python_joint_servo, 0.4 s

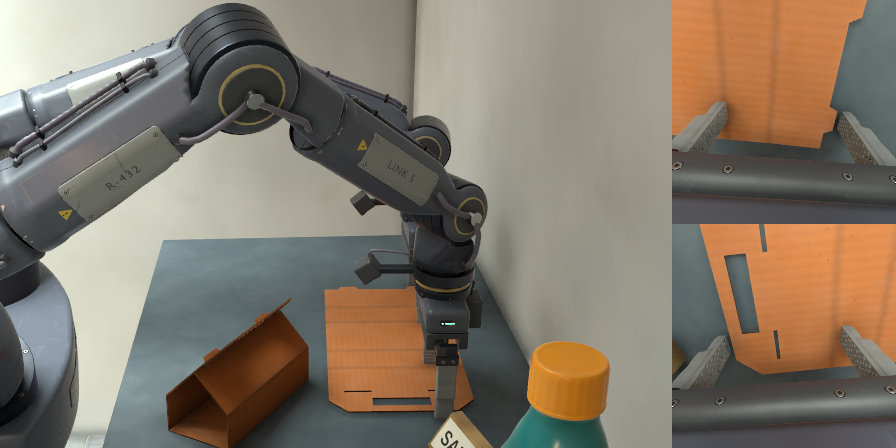R joints -6 58 -2 71 -21 54 33, 592 -148 13, 0 2 -100, 25 97 2, 110. L joints -8 74 8 43 -28 70 8, 655 76 13, -1 -2 -100, 25 97 -2, 110. Torso joints 469. Base. Camera 209 -1032 581, 26 90 -36, 96 -28 0
right.servo_j([-0.106, 1.018, -0.037, 1.235, -0.370, 0.945, 0.568])
right.gripper.move(0.110)
left.servo_j([-0.138, 1.290, 0.144, 0.744, -0.496, 1.223, 0.132])
left.gripper.move(0.110)
torso.move(0.469)
base.move(0.000, 0.000, 0.000)

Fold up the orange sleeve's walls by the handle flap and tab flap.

right.servo_j([-0.111, 1.022, -0.030, 1.224, -0.362, 0.948, 0.571])
left.servo_j([-0.161, 1.297, 0.131, 0.746, -0.503, 1.220, 0.157])
